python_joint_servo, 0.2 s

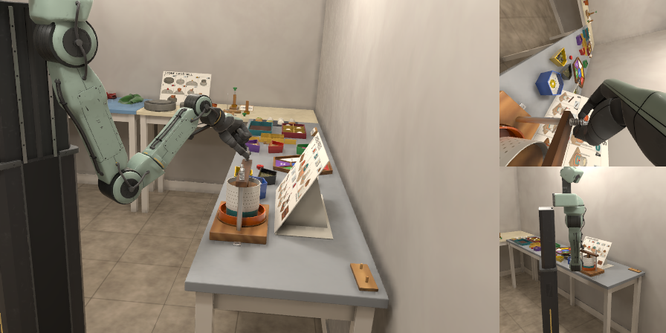R joints -78 13 119 -4 -76 -49, 240 579 229, 59 31 -75, -38 92 9, 8, tips 19 36 149, 22 71 151, 8 54 76, -13 52 67. Torso joints 731. Base. Camera 1039 -694 632, -50 82 -29, 84 54 5
arm.servo_j([-1.358, 0.233, 2.085, -0.066, -1.323, -0.847])
arm.gripper.move(0.008)
arm.move_thumb(0.019, 0.036, 0.149)
arm.move_index(0.022, 0.071, 0.151)
arm.move_middle(0.008, 0.054, 0.076)
arm.move_ring(-0.013, 0.052, 0.067)
torso.move(0.731)
base.move(0.000, 0.000, 0.000)

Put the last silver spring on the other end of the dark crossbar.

arm.gripper.move(0.019)
arm.move_thumb(0.020, 0.030, 0.149)
arm.move_index(0.021, 0.080, 0.150)
arm.move_middle(0.008, 0.054, 0.082)
arm.move_ring(-0.013, 0.051, 0.073)
